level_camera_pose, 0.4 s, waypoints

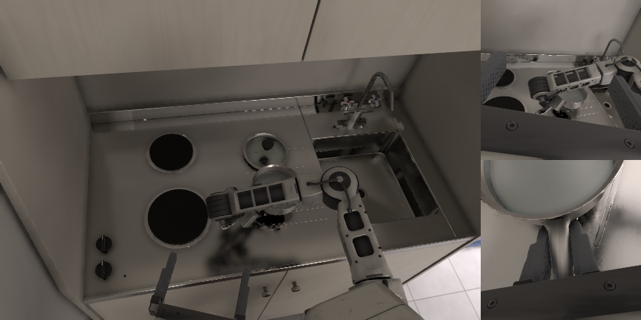R 124 973 499, 50 76 40, 64 -1 -77, 20. L 0 594 189, 19 10 98, 98 0 -19, 110. Camera 1039, 7 82 56, 100 -9 0
R531743375550576540564499423020 L500648297519510598598500481110

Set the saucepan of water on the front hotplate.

R518743364529575560591499458000
